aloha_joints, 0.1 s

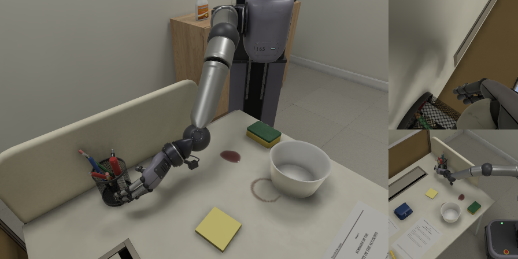R joints 99 -2 -18 51 93 38 -125, 676 -378 801, -6 -91 -42, 100 -6 0, 81, tips 12 -11 103, 18 89 104, 3 89 105, -10 90 102. Torso joints 664. Camera 1034 -151 1262, -78 -13 -61, -12 99 -5
[1.722, -0.029, -0.311, 0.883, 1.625, 0.659, -2.181, 1.00, 0.012, -0.011, 0.103, 0.018, 0.089, 0.104, 0.003, 0.089, 0.105, -0.010, 0.090, 0.102, 0.664]

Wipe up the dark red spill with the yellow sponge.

[1.817, -0.123, -0.252, 1.008, 1.667, 0.735, -2.147, 1.00, 0.013, -0.010, 0.103, 0.018, 0.088, 0.105, 0.003, 0.090, 0.105, -0.010, 0.091, 0.102, 0.664]
